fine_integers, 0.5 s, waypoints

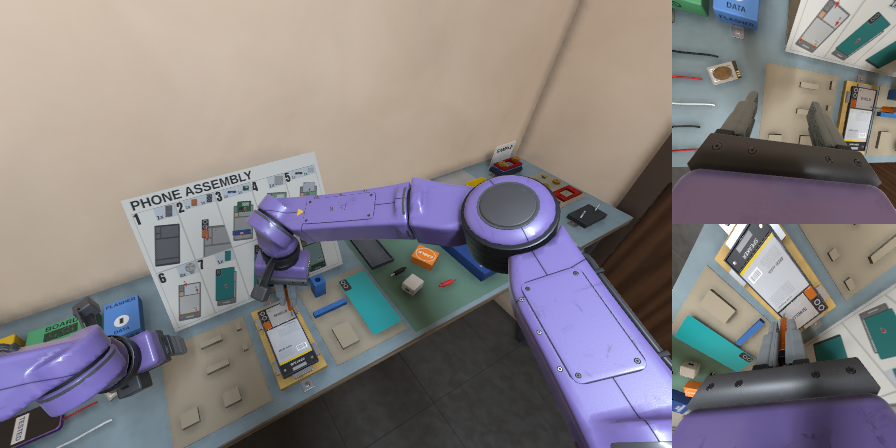R 540 -12 893, 0 0 -100, 29 96 0, 11. L 455 224 909, 49 -3 -87, 22 -96 15, 70. Base. Camera 131 -19 1450, 73 -17 -66, -22 -97 0
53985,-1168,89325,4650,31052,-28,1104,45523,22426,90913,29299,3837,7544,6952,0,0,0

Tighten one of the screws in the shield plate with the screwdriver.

54196,-1047,89107,21797,22618,-42,0,45565,22464,90903,29346,3891,7459,6952,-8,0,7
